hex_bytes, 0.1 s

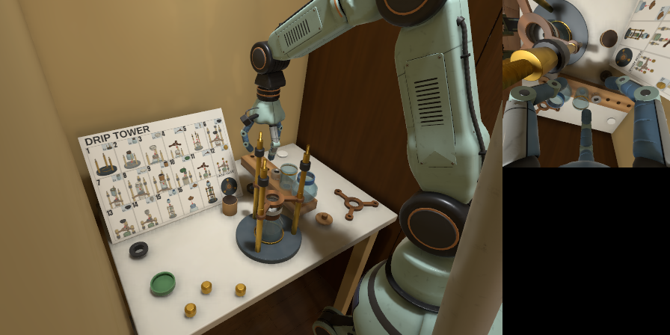R 57 435 734, 2 100 -4, -35 4 93, 65, tips 0 -41 146, 36 20 146, -35 21 146. Base. Camera 659, 2 56 83, 100 -4 0

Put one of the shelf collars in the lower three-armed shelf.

7E08C690C7F67F768788A800800800800800800800800800800800800
